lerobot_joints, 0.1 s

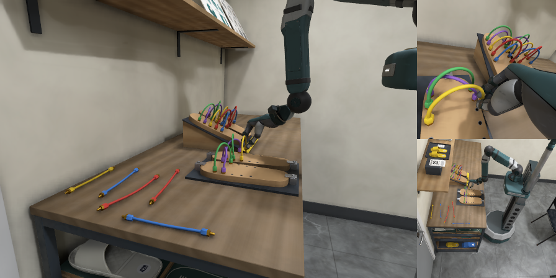R joints 6 64 124 -58 32, 534 -22 63, 32 29 -90, 84 -53 13, 3, tips 16 37 124, 24 54 126, 7 56 126. Torso joints 788. Base. Camera 219 822 307, 48 -84 -25, -87 -50 1
{"j1.pos": 6.4, "j2.pos": 63.8, "j3.pos": 124.2, "j4.pos": -57.8, "j5.pos": 32.4, "grip.pos": 3, "thumb_x.pos": 15.6, "thumb_y.pos": 37.0, "thumb_z.pos": 124.3, "index_x.pos": 24.4, "index_y.pos": 53.8, "index_z.pos": 125.9, "middle_x.pos": 6.8, "middle_y.pos": 56.0, "middle_z.pos": 125.8, "t1.pos": 787.5, "forward.pos": 0.0, "left.pos": 0.0, "turn_left.pos": 0.0}

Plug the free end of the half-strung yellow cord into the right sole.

{"j1.pos": 6.1, "j2.pos": 62.0, "j3.pos": 123.7, "j4.pos": -53.3, "j5.pos": 24.5, "grip.pos": 0, "thumb_x.pos": 16.6, "thumb_y.pos": 48.3, "thumb_z.pos": 121.1, "index_x.pos": 22.1, "index_y.pos": 46.6, "index_z.pos": 123.7, "middle_x.pos": 6.3, "middle_y.pos": 49.9, "middle_z.pos": 123.4, "t1.pos": 787.5, "forward.pos": 0.1, "left.pos": 0.0, "turn_left.pos": 0.0}
